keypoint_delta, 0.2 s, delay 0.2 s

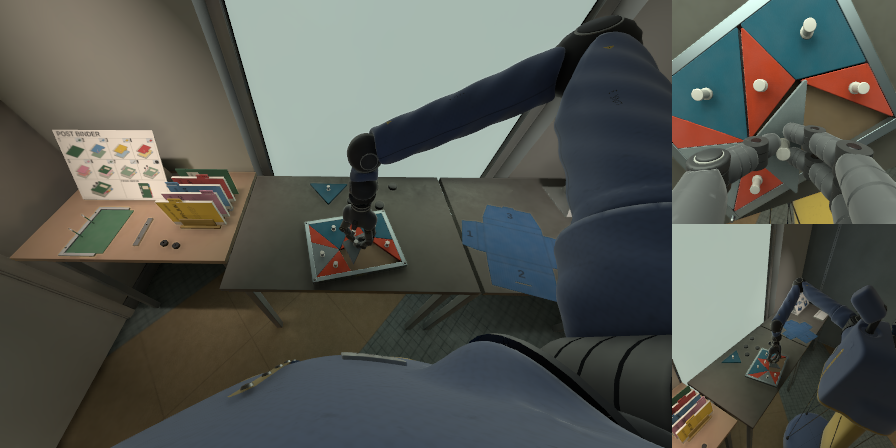R 75 681 444, 1 100 0, 90 -1 -44, 3, tips 0 -15 177, 15 8 177, -15 13 179. Base. Camera 769, 0 80 60, 100 0 0

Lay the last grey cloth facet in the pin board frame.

R493521498501499497493500501t500503499i500501500m500495498
